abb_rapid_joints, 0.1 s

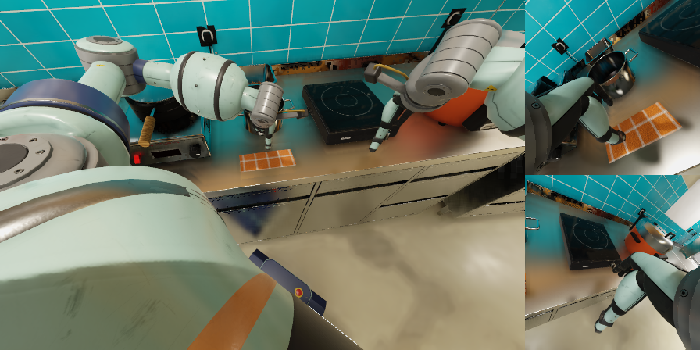R joints 101 20 -96 108 -118 84 -90, 539 8 1130, 0 0 -100, 100 0 0, 96, tips 15 -12 123, 21 106 124, 4 106 125, -13 107 122. L joints 81 60 -95 130 44 -99 115, 468 292 1010, 1 0 -100, -71 -71 0, 40, tips 15 -9 124, 15 -84 126, 6 -44 75, -10 -40 66. Torso joints 499. Camera 108 42 1432, 46 34 -82, 58 -81 -1
T_ROB_R: MoveAbsJ [101.4,20.2,-95.7,107.7,-118.2,84.0,-89.8], vmax, fine, tool0;
T_ROB_R: g_MoveTo 96.0;
T_ROB_R: Set_thumb [14.9,-12.0,123.1];
T_ROB_R: Set_index [21.1,105.6,124.2];
T_ROB_R: Set_middle [3.9,106.3,125.3];
T_ROB_R: Set_ring [-12.6,106.7,121.6];
T_ROB_L: MoveAbsJ [80.7,60.4,-94.9,129.9,43.7,-98.8,115.0], vmax, fine, tool0;
T_ROB_L: g_MoveTo 39.5;
T_ROB_L: Set_thumb [15.3,-9.3,124.3];
T_ROB_L: Set_index [15.2,-84.1,125.6];
T_ROB_L: Set_middle [6.1,-43.5,74.5];
T_ROB_L: Set_ring [-10.0,-40.2,66.1];
Set_torso [498.5];

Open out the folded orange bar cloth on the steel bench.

T_ROB_R: MoveAbsJ [101.4,20.2,-95.7,107.6,-118.2,84.0,-89.9], vmax, fine, tool0;
T_ROB_L: MoveAbsJ [75.9,57.5,-98.4,127.2,35.8,-97.3,118.4], vmax, fine, tool0;
T_ROB_L: g_MoveTo 38.9;
T_ROB_L: Set_thumb [15.3,-9.4,124.4];
T_ROB_L: Set_index [15.2,-84.7,125.6];
T_ROB_L: Set_middle [6.1,-42.8,74.5];
T_ROB_L: Set_ring [-10.7,-40.2,66.3];
